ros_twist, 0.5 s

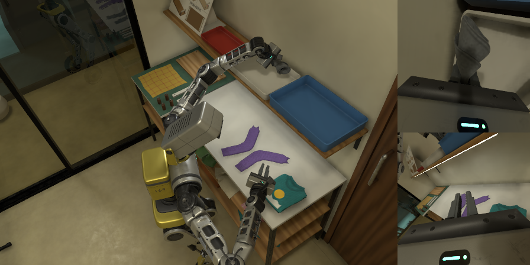R 399 -85 1093, 48 86 -17, 83 -50 -26, 12. L 608 387 1259, 57 21 -79, -74 -28 -61, 12. Base. Camera 88 -870 2331, 4 65 -76, 98 -18 -11

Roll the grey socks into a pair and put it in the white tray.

right_twist: {linear: {x: 0.000, y: 0.000, z: 0.000}, angular: {x: 0.00, y: 0.00, z: 0.00}}
right_gripper: {position: 0.012}
left_twist: {linear: {x: 0.017, y: 0.006, z: -0.102}, angular: {x: -0.04, y: 0.09, z: 0.00}}
left_gripper: {position: 0.007}
cmd_vel: {linear: {x: 0.000, y: 0.000}, angular: {z: 0.000}}
